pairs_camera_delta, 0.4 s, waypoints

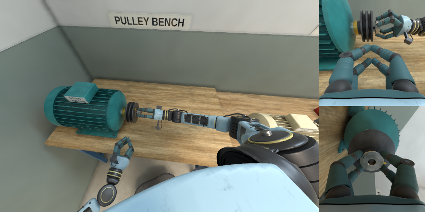R -112 41 641, -99 -9 7, -6 -14 -99, 36, tips 19 -26 130, 19 26 131, -19 25 131, -19 -25 130. L -169 187 562, 16 -71 68, 99 13 -9, 0, tips 18 4 130, 19 -9 131, -19 -7 131, -19 6 130. Base. Head -22 52. Camera 1484, 0 -61 -79

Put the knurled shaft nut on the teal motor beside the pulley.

R: position x=-11 y=-1 z=+0 rotation rx=+0.0 ry=+0.1 rz=+0.0 grip=-15 thumb thumb_x=+0 thumb_y=+9 thumb_z=-2 index index_x=+0 index_y=-15 index_z=-4 middle middle_x=+0 middle_y=-13 middle_z=-4 ring ring_x=+0 ring_y=+14 ring_z=-4 | L: position x=+1 y=+0 z=+0 grip=+1 thumb thumb_x=+0 thumb_y=-1 thumb_z=+0 index index_x=+0 index_y=+4 index_z=-2 middle middle_x=+0 middle_y=+4 middle_z=-1 ring ring_x=+0 ring_y=-3 ring_z=-1 | base forward=+0 left=+0 turn_left=+0.0
